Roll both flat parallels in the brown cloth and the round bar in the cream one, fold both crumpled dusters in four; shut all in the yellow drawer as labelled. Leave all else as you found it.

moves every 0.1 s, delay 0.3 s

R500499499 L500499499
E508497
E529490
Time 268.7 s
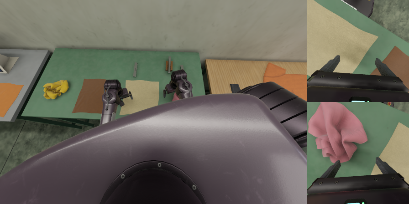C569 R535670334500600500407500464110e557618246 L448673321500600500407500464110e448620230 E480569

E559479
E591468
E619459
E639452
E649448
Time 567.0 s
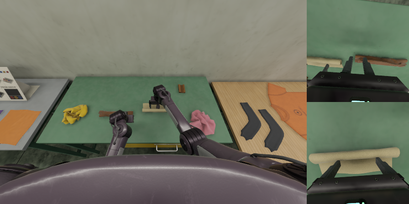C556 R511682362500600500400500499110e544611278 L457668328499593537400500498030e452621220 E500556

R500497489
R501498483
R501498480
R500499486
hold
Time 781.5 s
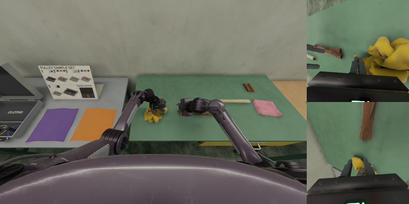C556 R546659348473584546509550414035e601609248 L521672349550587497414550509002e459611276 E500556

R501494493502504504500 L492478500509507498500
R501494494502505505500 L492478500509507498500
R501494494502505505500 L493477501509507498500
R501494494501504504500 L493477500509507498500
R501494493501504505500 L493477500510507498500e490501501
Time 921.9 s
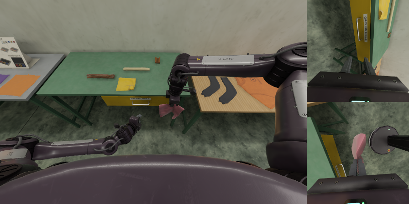C556 R530633339500600500491500400004e591539306 L478663329523564573519424561036e390592263 E500556

Re500510498 L500520499e501520501
Re500511498 L500520499e500520500
Re499511498 L500520498e500520500
Re499511498 L501519498e500520501
Re499511498 L501517499e500519501
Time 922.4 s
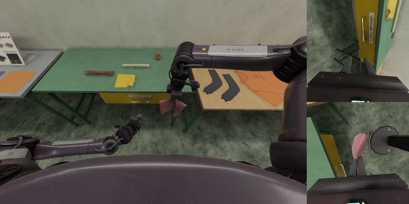C556 R530621339500600500491500400004e592532305 L478664329523564573519423561036e390592263 E500556

Re499511498 L500515499e499518501
Re499509499 L500514499e499515500
Re498507499 L500512499e500513500
R500500499e498506500 L501510499e501510501
Re498506500 L501508499e501508501
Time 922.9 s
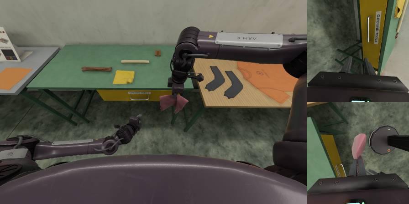C556 R530610339500600500491500400004e593527303 L478663329523564573519423561036e390591263 E500556

L500505499e500505501
hold
hold
hold
hold
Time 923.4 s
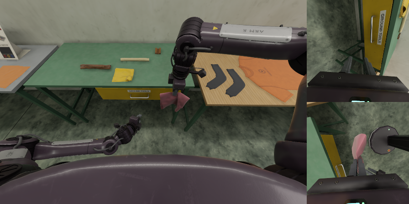C556 R530607339500600500491500400004e593526303 L478663329523564573519423561036e389591263 E500556

L498504517500497500500
L495508536501493500500
L493509543501492500500
L493508542501492500500
L493507541501492500500
L493508540501492500500
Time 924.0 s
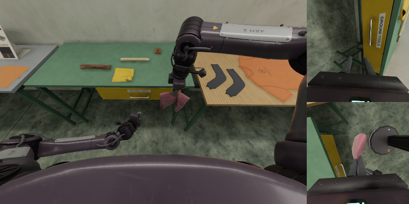C556 R530607339500600500491500400004e593526303 L476666342517564575514423562036e393594266 E500556

L493508540501492500500
L493508540501493500500
L493507541501493500500
L493507538501493500500e523506517
L496504522501495500500e515502512
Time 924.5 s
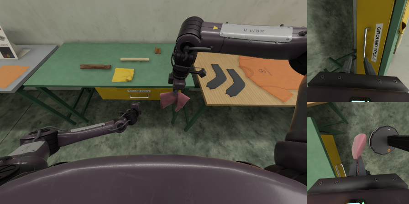C556 R530607339500600500491500400004e593526303 L472671365505562578505422562036e403599273 E500556

hold
L500499498500500500500
hold
hold
hold
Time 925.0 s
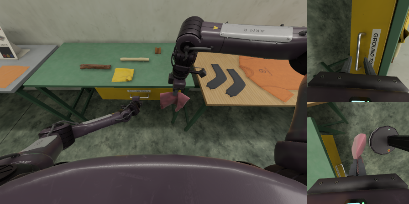C556 R530607339500600500491500400004e593526302 L469673376500561579500421561036e409600278 E500556

hold
hold
L500499499
hold
hold
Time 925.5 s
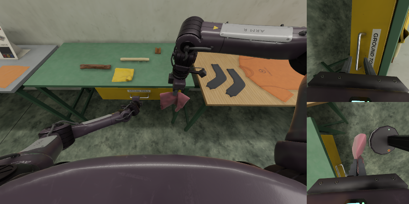C556 R530607339500600500491500400004e593526302 L470673376500562579500421562036e409600278 E500556

L500499500
hold
hold
hold
hold
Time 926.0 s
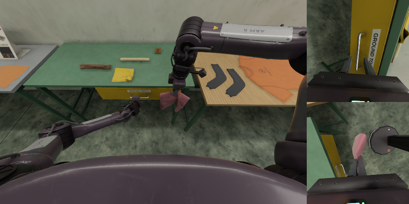C556 R530607339500600500491500400004e593526303 L469673376500561579500421561036e409600278 E500556

hold
hold
hold
hold
hold
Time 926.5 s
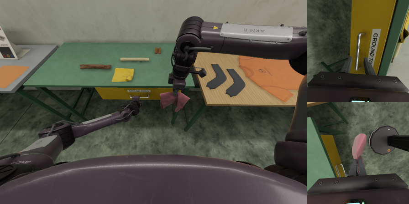C556 R530607339500600500491500400004e593526303 L469673376500561579500421561036e409600278 E500556

hold
hold
hold
L500505506500500500497
L500511514
